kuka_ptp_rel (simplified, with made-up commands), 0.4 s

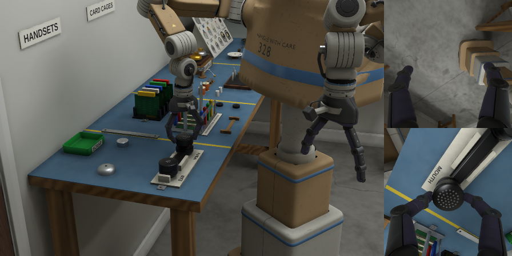R joints 102 23 -125 121 -58 -5 -161, 303 -204 70, 0 0 -100, 96 -28 0, 50, tips 0 -33 146, 0 34 146. L joints -31 134 27 103 -69 32 -138, 361 435 266, 0 0 -100, 0 -100 0, 126, tips 0 75 146, 0 -74 147. Torso joints 627. Base. Camera 1124 1047 754, -52 -76 -40, -82 57 -2

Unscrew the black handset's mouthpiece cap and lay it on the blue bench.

R: PTP_REL {A1 2.37, A2 3.96, A3 1.53, A4 -0.23, A5 -2.21, A6 3.27, A7 12.16}
R: GRIP(35.7)
